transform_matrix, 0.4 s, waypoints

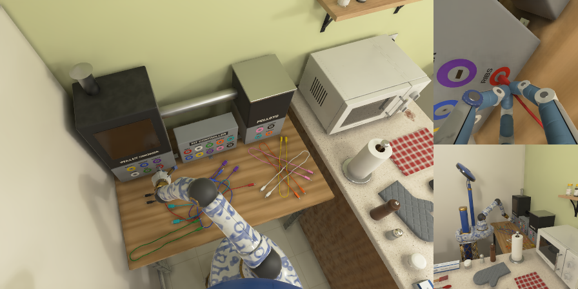R 641 287 65, 76 1 -65, -65 0 -76, 0, tips 0 -1 144, 10 8 147, -7 6 147. Base. Camera 9 180 1335, 47 -15 -87, -32 -95 -1
matrix: 0.004 -0.655 0.756 0.641 -1.000 0.000 0.006 0.287 -0.004 -0.756 -0.655 0.065; gripper: 0.000; thumb: 0.000 -0.001 0.144; index: 0.010 0.008 0.147; middle: -0.007 0.006 0.147
base: 0.000 0.000 0.000

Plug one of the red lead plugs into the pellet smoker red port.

matrix: 0.003 -0.648 0.762 0.637 -1.000 0.001 0.005 0.287 -0.003 -0.762 -0.648 0.067; gripper: 0.019; thumb: 0.000 -0.019 0.147; index: 0.017 0.009 0.146; middle: -0.017 0.009 0.146
